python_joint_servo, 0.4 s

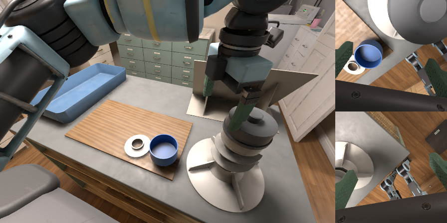R joints 155 61 -95 106 -66 110 -97, 438 -332 309, 0 0 -100, -57 -82 0, 110. L joints 142 14 -86 89 111 -99 23, 470 14 277, 1 0 -100, -81 -58 0, 110. Torso joints 365. Base. Head 23 42. Camera 206 32 473, 69 28 -67, 38 -92 0
right.servo_j([2.702, 1.058, -1.655, 1.843, -1.152, 1.912, -1.687])
right.gripper.move(0.110)
left.servo_j([2.483, 0.241, -1.497, 1.548, 1.943, -1.732, 0.404])
left.gripper.move(0.110)
torso.move(0.365)
base.move(0.000, 0.000, 0.000)
head.move(0.393, 0.733)

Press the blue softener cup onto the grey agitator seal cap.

right.servo_j([2.703, 1.057, -1.656, 1.842, -1.152, 1.913, -1.687])
left.servo_j([2.388, 0.462, -1.572, 1.828, 1.859, -1.628, 0.426])
